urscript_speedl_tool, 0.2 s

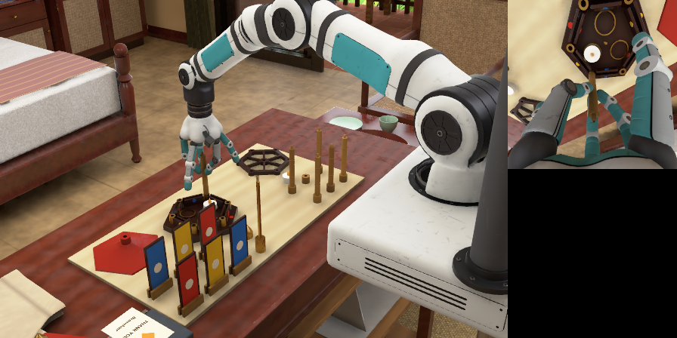R -155 752 1368, -1 100 -2, -79 1 62, 8, tips 0 -12 146, 89 -29 145, 8 10 147, -7 9 146, -89 -29 145. Base. Camera 875, -2 49 87, 100 4 0

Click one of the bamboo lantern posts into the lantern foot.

speedl(in_tool([0.000, -0.003, 0.028, 0.00, 0.00, 0.00]), a=5)
rq_move(255)
set_thumb([0.003, 0.006, -0.008])
set_index([0.000, 0.000, 0.000])
set_middle([-0.001, -0.006, -0.005])
set_ring([0.004, 0.000, -0.005])
set_little([0.000, 0.000, 0.000])
set_base([0.000, 0.000, 0.00])
